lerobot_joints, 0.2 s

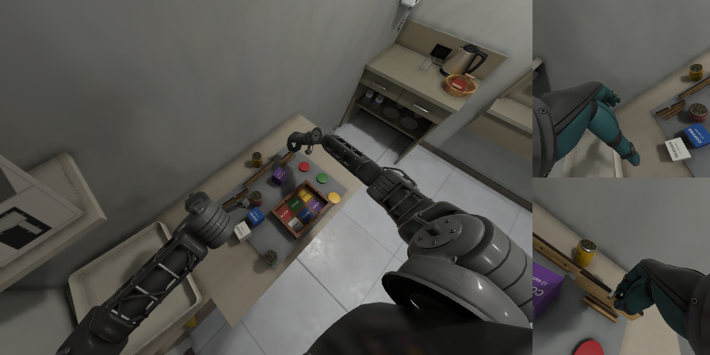R joints 13 42 -7 56 68 -37 -36, 548 -560 113, 7 0 -100, 100 7 7, 1, tips 15 38 124, 23 55 125, 6 54 125, -10 41 59. L joints 59 17 -79 111 25 -98 82, 457 -50 357, 0 0 -100, -100 0 0, 96, tips 15 12 123, 21 -106 124, 4 -106 125, -13 -107 122. Torso joints 561. Base. Camera 207 -45 927, 34 -33 -88, -69 -72 0
{"right_j1.pos": 13.0, "right_j2.pos": 41.8, "right_j3.pos": -7.3, "right_j4.pos": 56.2, "right_j5.pos": 68.4, "right_j6.pos": -37.0, "right_j7.pos": -36.3, "right_grip.pos": 1, "right_thumb_x.pos": 15.3, "right_thumb_y.pos": 38.3, "right_thumb_z.pos": 124.2, "right_index_x.pos": 23.0, "right_index_y.pos": 55.2, "right_index_z.pos": 125.4, "right_middle_x.pos": 5.6, "right_middle_y.pos": 54.2, "right_middle_z.pos": 125.3, "right_ring_x.pos": -9.8, "right_ring_y.pos": 40.9, "right_ring_z.pos": 58.6, "left_j1.pos": 59.4, "left_j2.pos": 16.6, "left_j3.pos": -78.9, "left_j4.pos": 111.0, "left_j5.pos": 25.5, "left_j6.pos": -98.3, "left_j7.pos": 82.2, "left_grip.pos": 100, "left_thumb_x.pos": 15.1, "left_thumb_y.pos": 12.0, "left_thumb_z.pos": 123.1, "left_index_x.pos": 21.1, "left_index_y.pos": -105.7, "left_index_z.pos": 124.2, "left_middle_x.pos": 4.0, "left_middle_y.pos": -106.3, "left_middle_z.pos": 125.3, "left_ring_x.pos": -12.5, "left_ring_y.pos": -106.9, "left_ring_z.pos": 121.6, "t1.pos": 561.1, "forward.pos": 0.0, "left.pos": 0.0, "turn_left.pos": 0.0}

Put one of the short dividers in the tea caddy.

{"right_j1.pos": 5.8, "right_j2.pos": 45.6, "right_j3.pos": -4.9, "right_j4.pos": 66.8, "right_j5.pos": 74.3, "right_j6.pos": -41.8, "right_j7.pos": -40.9, "right_grip.pos": 0, "right_thumb_x.pos": 16.3, "right_thumb_y.pos": 53.4, "right_thumb_z.pos": 119.2, "right_index_x.pos": 22.0, "right_index_y.pos": 48.1, "right_index_z.pos": 122.3, "right_middle_x.pos": 5.3, "right_middle_y.pos": 45.8, "right_middle_z.pos": 121.4, "right_ring_x.pos": -9.8, "right_ring_y.pos": 41.5, "right_ring_z.pos": 57.1, "left_j1.pos": 59.4, "left_j2.pos": 16.6, "left_j3.pos": -79.0, "left_j4.pos": 111.0, "left_j5.pos": 25.4, "left_j6.pos": -98.3, "left_j7.pos": 82.2, "left_grip.pos": 100, "left_thumb_x.pos": 15.1, "left_thumb_y.pos": 12.0, "left_thumb_z.pos": 123.1, "left_index_x.pos": 21.1, "left_index_y.pos": -105.7, "left_index_z.pos": 124.2, "left_middle_x.pos": 4.0, "left_middle_y.pos": -106.3, "left_middle_z.pos": 125.3, "left_ring_x.pos": -12.5, "left_ring_y.pos": -106.9, "left_ring_z.pos": 121.6, "t1.pos": 561.0, "forward.pos": -0.2, "left.pos": 0.0, "turn_left.pos": 0.0}
